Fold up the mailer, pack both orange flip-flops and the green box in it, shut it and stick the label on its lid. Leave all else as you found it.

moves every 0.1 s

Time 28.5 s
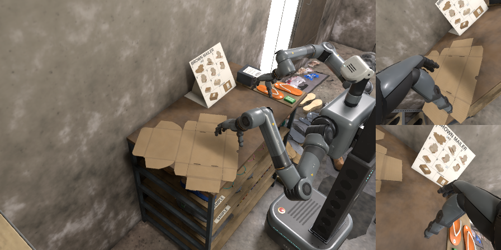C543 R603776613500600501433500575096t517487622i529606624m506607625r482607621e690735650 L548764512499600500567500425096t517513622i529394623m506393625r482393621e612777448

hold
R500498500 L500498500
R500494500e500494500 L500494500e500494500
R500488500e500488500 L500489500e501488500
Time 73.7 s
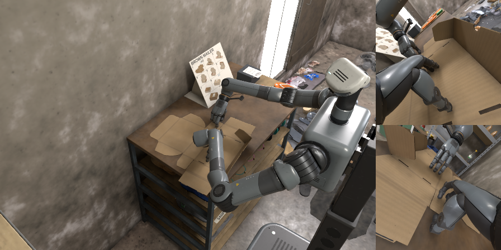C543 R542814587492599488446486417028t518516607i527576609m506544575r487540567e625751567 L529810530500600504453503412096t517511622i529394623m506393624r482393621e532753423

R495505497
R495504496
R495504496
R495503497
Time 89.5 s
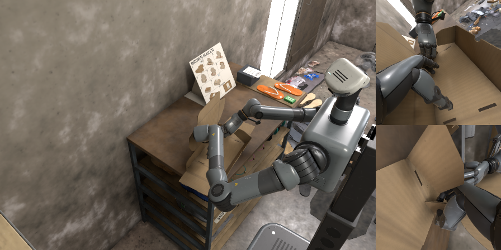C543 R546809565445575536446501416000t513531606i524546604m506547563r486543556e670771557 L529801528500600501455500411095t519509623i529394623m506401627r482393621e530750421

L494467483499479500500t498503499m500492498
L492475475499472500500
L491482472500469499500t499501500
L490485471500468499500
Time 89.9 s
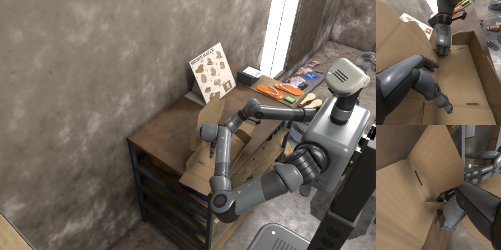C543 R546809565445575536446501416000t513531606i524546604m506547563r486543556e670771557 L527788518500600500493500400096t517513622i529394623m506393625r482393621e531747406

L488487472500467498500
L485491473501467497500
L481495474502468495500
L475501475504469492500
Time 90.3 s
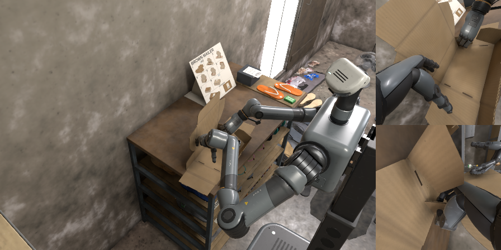C543 R546809565445575536446501416000t513531606i524546604m506547563r486543556e670771557 L522783505503600503541502409096t517513622i529394623m506393625r482393621e537747392

L470505477506470491500
L467508478506470490500
L466510479507471489500
L469510482507475490500
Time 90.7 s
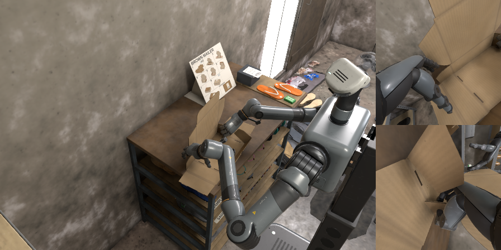C543 R546809565445575536446501416000t513531606i524546604m506547563r486543556e670771557 L509784495514597518578501437096t517513622i529394623m506393625r482393621e545749384

L476508486505479492500
L485506493502488496500
hold
L498502503500500500500
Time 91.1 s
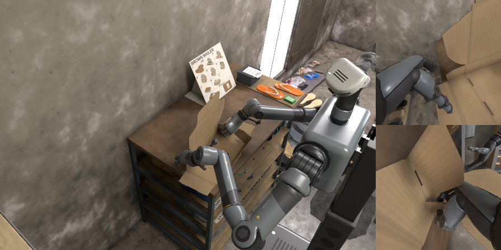C543 R546809565445575536446501416000t513531606i524546604m506547563r486543556e670771557 L503786490516595526588498453096t517513622i529394623m506393625r482393621e548751382

hold
L498502502
Lm500507500r500501500
Lm500526496r502520501
Li500501500m500556474r504552488
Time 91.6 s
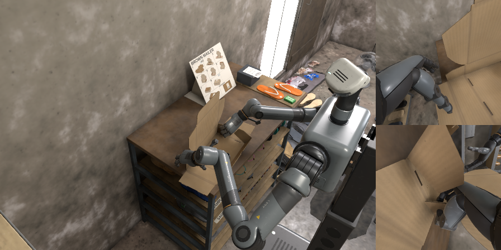C543 R546809565445575536446501416000t513531606i524546604m506547563r486543556e670771557 L503786490516595526588498453096t517513622i529394623m506402624r482398622e548751382

Lm500553456r505563459
Lm500533460r503544448
Lm500510477r501516459
hold
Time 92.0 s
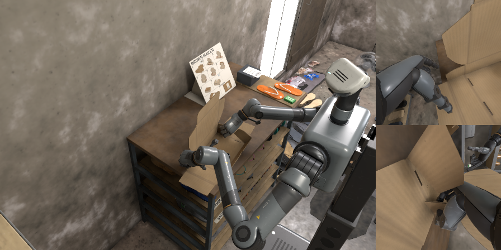C543 R546809565445575536446501416000t513531606i524546604m506547563r486543556e670771557 L503786490516595526588498453071t517513622i529395623m506455581r487460573e548751382

Lm500501494r500500494
hold
hold
hold
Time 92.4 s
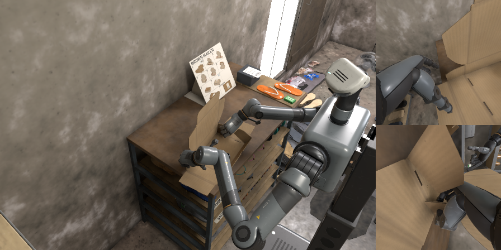C543 R546809565445575536446501416000t513531606i524546604m506547563r486543556e670771557 L503786490516595526588498453071t517513622i529395623m506456575r487460567e548751382

hold
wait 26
R501517500 L489518501501507502500t500490502i499509502
L481534502502515504500t500484502i499515502
L483537507503516504500t500490502i499507502
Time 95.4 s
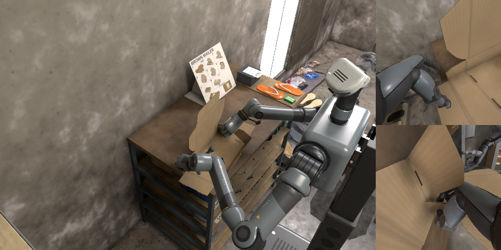C543 R546809565445575536446501416000t513531606i524546605m506547564r486543556e670771557 L500793490516595526583501444059t517505624i528403625m506456575r487460567e548752382

L491531512503513504500t500486502i499512502m500500498r500500498
L506520516501507502500t500499500i500502500m500500501r500499500
L519510517500502501500t500500499i500500499m500500501
L528504508498500502500t500502499i500497499m500500501r500500501
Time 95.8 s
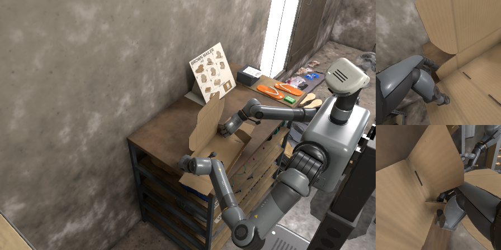C543 R546809565445575536446501416000t513531606i524545605m506547564r486543556e670771557 L504802496515595526575506434049t517498624i528408626m506456575r487459567e549756385

L533501499494500503500t500499498i500500499
R501517500 L536500502491500505500t500496500i500504500
L536500510489500506500t501485500i499516500m500500497r500500497
L532499519488500507500t501475499i498526499
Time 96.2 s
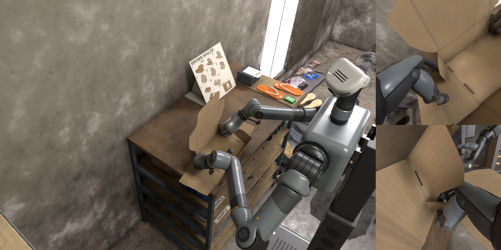C543 R546809565445575536446501416000t513531606i524545605m506547564r486543556e670771557 L518802496508599514575503434043t517493624i527411625m506456574r487460566e552760386

L527498527489500507500t501476497i498525498m500500497r500500497
L520500533493500507500t499512499i501489498m500500502r500500502
L512502537497501506500i502477498e492513538
L502503535501501506500i502473497e493508531
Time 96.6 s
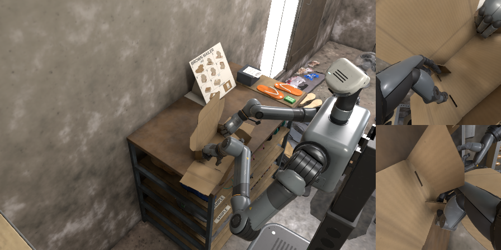C543 R546809565445575536446501416000t513531607i524545605m506546564r486543556e670771557 L527801511496600504574506433041t517492623i527413624m506456574r487460566e549767402

L495504531503500506500i502483497
L492504524504500504500
L491503518503500503500i500496500
L493502510502500502500i500499500
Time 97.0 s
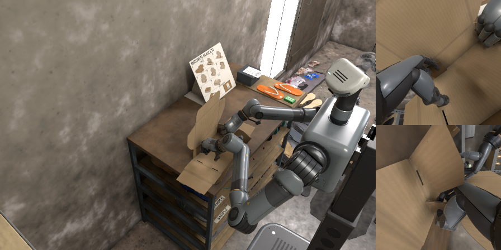C543 R546809564445576536446501416000t513531607i524546605m506546564r486543556e670771557 L524802520489599509574514434050t516497623i528405622m506456575r487460567e549769410

L497501504501501500500i500500501
L504495494498504497500i500500501
L511487488495507495500i500501501
L522477496494508494500i500503501
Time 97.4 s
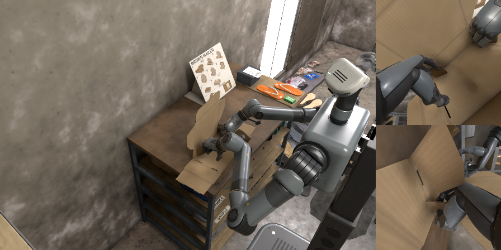C543 R546809564445576536446501416000t513531607i524546605m506546564r486543556e670772557 L528798516494600506570508429049t516497623i528406624m506456575r487460567e548768407

L533472508494507495500i500504500
L540477510495506496500i500504500e494500520
L543486506497506497500i500504500
L538495500498504498500
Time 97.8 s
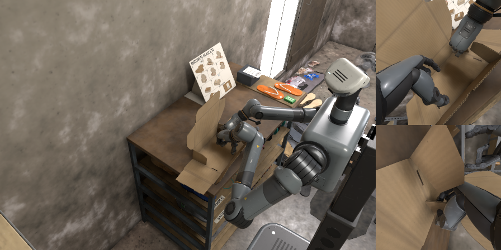C543 R546809564445576536446501416000t513531607i524546605m506546564r486543556e670772557 L547788519499600501563501422047t516497623i528410624m506456575r487460567e546768414

L530501496499502499500
L516503498
L504503501
L499502502
hold
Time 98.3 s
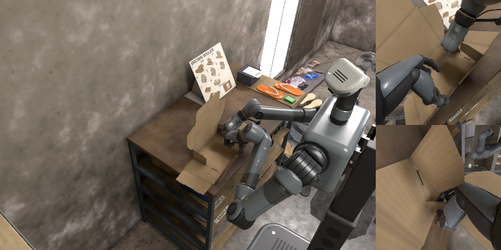C543 R546809564445576536446501416000t513531607i524546605m506546564r486543556e670772557 L554789517500600500562501422047t516497623i527411624m506456575r487460567e548770415

hold
hold
L497502503
L497503504
L497502504
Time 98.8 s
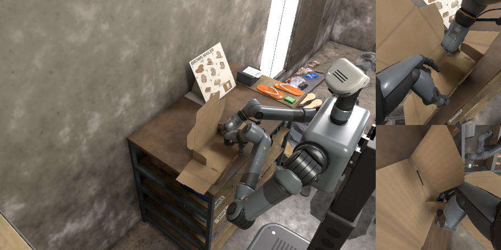C543 R546809564445576536446501416000t513531607i524546605m506546564r486543556e670772557 L553789517500600500562500422047t516497623i527411624m506456575r487460567e548770415

hold
hold
hold
L501514498500503500500
L502526495500505500500
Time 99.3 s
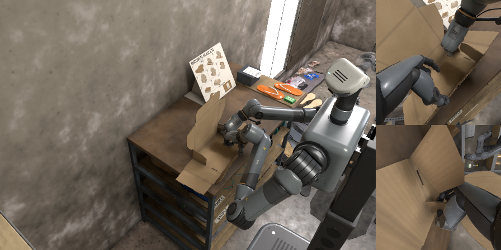C543 R546809564445576536446501416000t513531607i524546605m506546564r486543556e670772557 L553790518500600501562501421047t516497623i527411624m506456575r487460567e548770413

L498529499
L491525506
L485513513
L481500516e491495511
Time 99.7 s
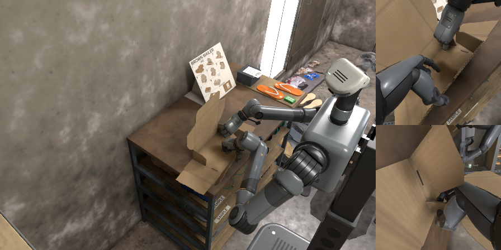C543 R546809564445575536446501416000t513531607i524546605m506546564r486543556e670772557 L551801518500600501559501419047t516497623i527411624m506456575r487460567e549770411

L482496515
R502517501498500500500 L485497512
R502517501501500503500 L491499507500501500500t501499500
R502517501503499506500 Lt500498499
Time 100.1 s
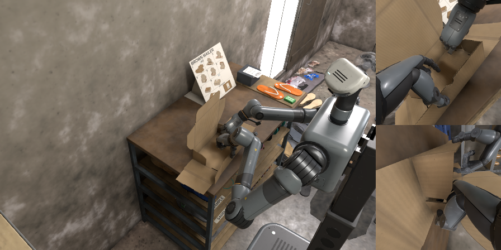C543 R546809564443573537446501416000t513531607i524546605m506546564r486543556e671772556 L545799522500600500558500419048t517498623i527411624m506456575r487460567e546768415

R502517501504499508500
R502517501505499508500 Lt500497499
R502517501504500506500
R502516501503500505500 Lt499496500
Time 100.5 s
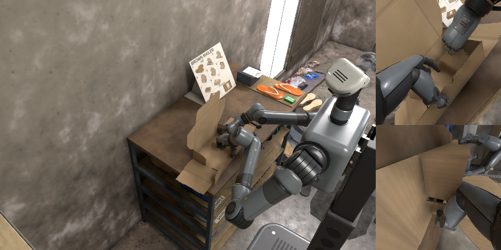C543 R546809564435563542446501416000t512531607i524546604m506546564r486543556e675774553 L545799522500600501558501418048t518498622i527411624m506456575r487460567e546768414

hold
hold
R501517502 L500489499499502500500
R500517502 L502478493499506500500
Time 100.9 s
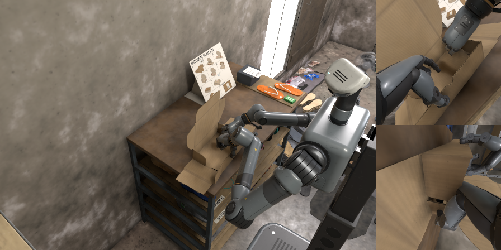C543 R546809564435562543445500416000t512531607i524546604m506545564r486543556e675774552 L546799522500600500558500418047t518497622i527411624m506456575r487460567e546768414

L496478480500512499500
L488483466500517499500t500501500
L480490457499520500500
L476496453499521500500t500502500
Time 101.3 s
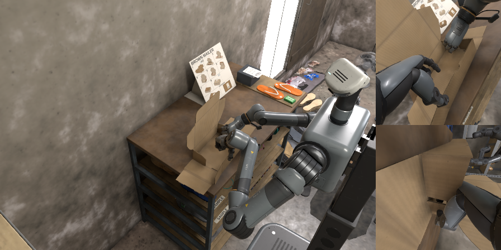C543 R546809564435562543445501416000t512531607i524545604m506546564r486543556e675774552 L543789510500600501540501408045t517495622i527411624m506456575r487460567e542758397

L474498452499521499500
L476499452499522499500e503436448
L483502451500523499500e507428456
L491506452500522499500
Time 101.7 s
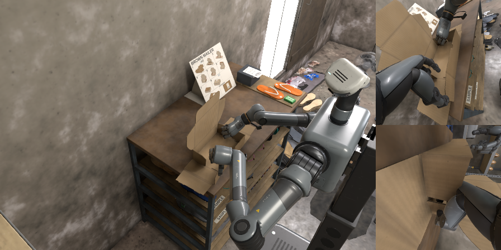C543 R546809564435562543445501416000t512531607i524545604m506546564r486543556e675774552 L533788485499600501503501400046t517496622i527411624m506456575r487460567e544731373

L497516461499516499500
L499527473499508499500
L497534488499497499500
L493533502499490500500
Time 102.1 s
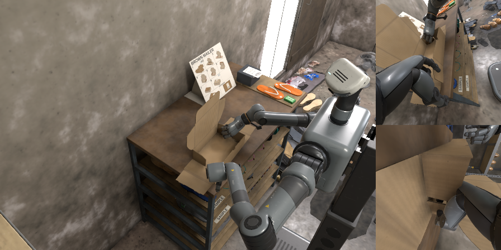C543 R546809564435562543445501416000t512531607i524545604m506546564r486543556e675774552 L532798472500600500491500400046t517496622i527411624m506456575r487460567e549720367

L483520516499487500500
L475507526500486500500
L478501534500486500500
L488500539499486500500
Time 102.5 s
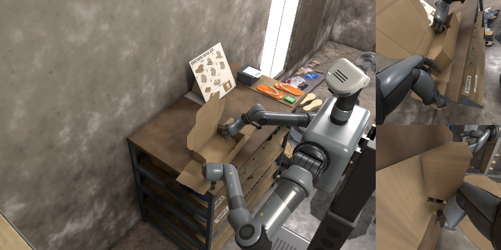C543 R546809564435562543445501417000t512531607i524545604m506546564r486543556e675774552 L525803481500600500511500401046t517496622i527412624m506456575r487460567e548738373

L501499541499486500500i500499500
L513500539500487500500
L523501533500488501500
L530501526500489501500i500498500
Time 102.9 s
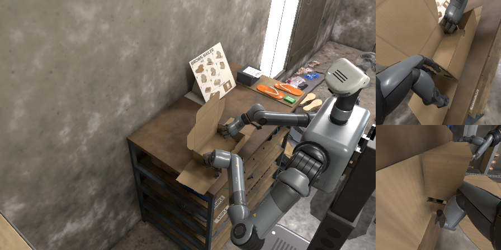C543 R546809564435562543445501416000t512531607i524545604m506545564r486543556e675774552 L530803497500600500530500405046t517496622i527412624m506456575r487460567e548756385

L531500517500490500500
L529501509500491500500
L524502505500493500500
L518502502500495500500
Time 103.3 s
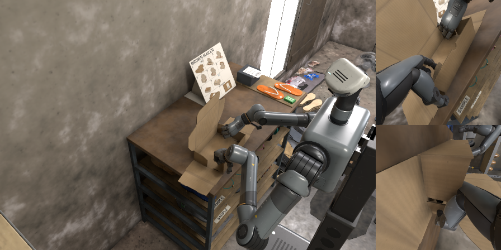C543 R546809565435562543445501416000t512531607i524545604m506545564r486543556e675774552 L543802501500600500544500410046t517496622i528410624m506456575r487460567e554765390

L509502501i500501500
L501503501
L489503500499504500500
L478502499499507500500
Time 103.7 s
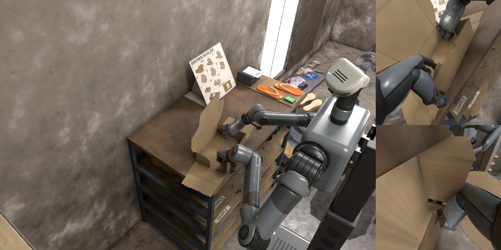C543 R546809565434561543446501416000t512531607i524545604m506545564r486543555e676774552 L545802501500600501545501411046t517496622i527411624m506456575r487460567e555765390

L470501497500509499500
L466501493500509499500
L470500490500508500500
L477500490500507500500
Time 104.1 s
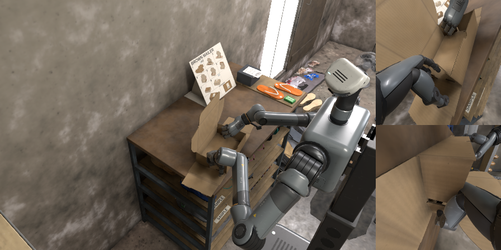C543 R546809565434561543446501416000t512531607i524545604m506545564r486543555e676774552 L533802498500600500533500406046t517496622i527411624m506456575r487460567e549757386

L482501492500506500500
L484501494500505500500
L488501494500503500500
L490502493499502500500
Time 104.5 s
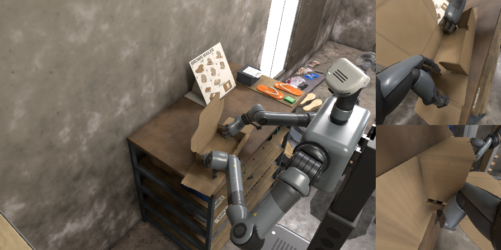C543 R546809565434561543446501416000t512531607i524545604m506545564r486543555e676774552 L526802493500600501524501403046t517496622i527411624m506456575r487460567e547751382

L492502493499502500500
L494499493500502500500
L493489493
L491476493500501499500
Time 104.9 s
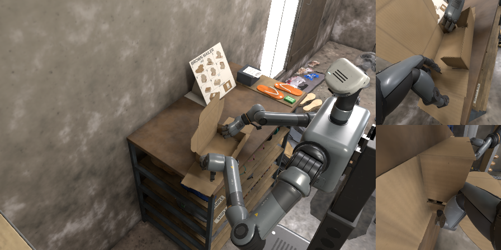C543 R546809564434561543446501416000t512531607i524545604m506545564r486543555e676774552 L523801490499600500521501402046t517496622i527411624m506456575r487460567e546746379

L490467495
L490463497499501500500
L491466499499501500500
L492472500
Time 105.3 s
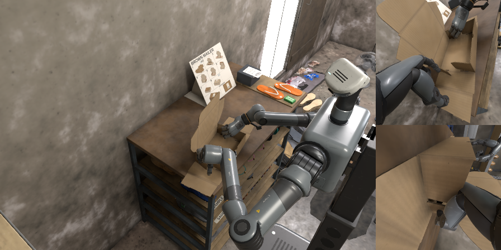C543 R546809565434561543446501416000t512531607i524545604m506545564r486543555e676774552 L519784487499600500520501402046t517496622i527411624m506456575r487460567e543735376

L495485500
hold
L498501502
hold
L500503504
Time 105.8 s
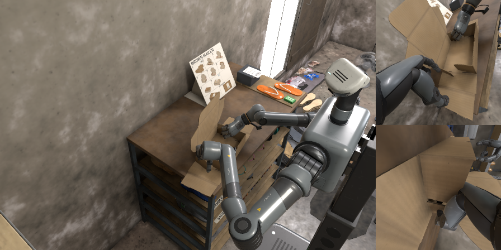C543 R546809565434561543446501416000t512531607i524545604m506545564r486543555e676774552 L519780487500600500519500402046t517496622i527411624m506456575r487460567e542732376

L509509511500501500500
L520515518
L527519524
L531523526500501499500
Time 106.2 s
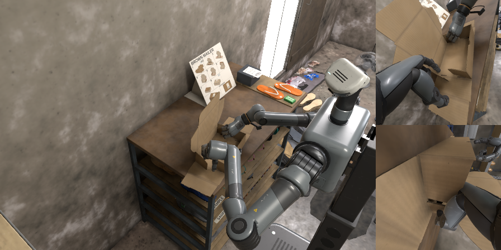C543 R546809565434561543446501416000t512531607i524545604m506545564r486543555e676774552 L527785493500600500519500402046t517496622i527411624m506456575r487460567e542740380

L526526522
L518528515500501500500
L507529507
L498527500
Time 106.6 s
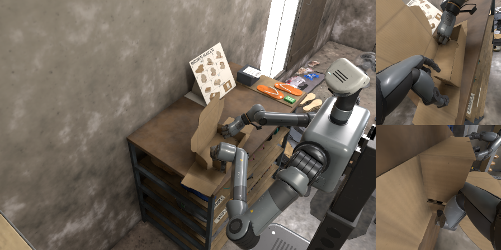C543 R546809565434561543446501416000t512531607i524545604m506545564r486543555e676774552 L536797499500600500517500402046t517496622i527411624m506456575r487460567e544751386

L493516495
L490506493
L491502493
L492501494
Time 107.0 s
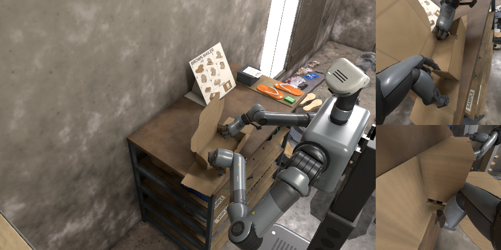C543 R546809564434561543446501416000t512531607i524545604m506545564r486543555e676774552 L533801496500600501517501401046t517496622i527411624m506456575r487460567e545750383

hold
hold
L499498505
L501493509
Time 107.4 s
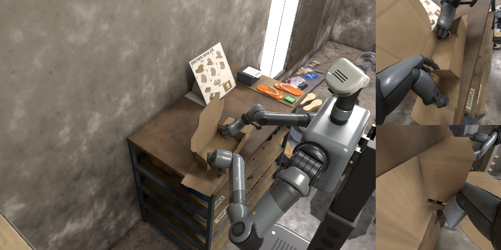C543 R546809564434561543446501416000t512531607i524545604m506545564r486543555e676774552 L532800495500600501517501401046t517496622i527411624m506456575r487460567e545749382

L499483508
L493476504502500498500
L477485498507500495500
L461499494512500492500
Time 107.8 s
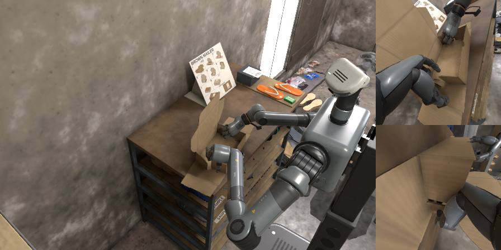C543 R546809565434561543446501416000t512531607i524545604m506545564r486543555e676774552 L529792496503600506517505402046t517496622i527411624m506456575r487460567e543745382

L455509492514500491500
L458513492513500492500
L473520497508500495500
L491526502503500498500
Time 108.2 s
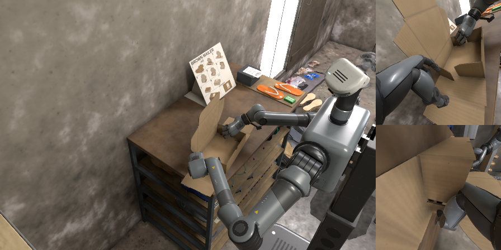C543 R546809564434561543446501416000t512531607i524545604m506545564r486543555e676774552 L513797493514596523518521404046t517496622i527411624m506456575r487460567e544741379

L502522506
L506514509
L507506510
L508503510
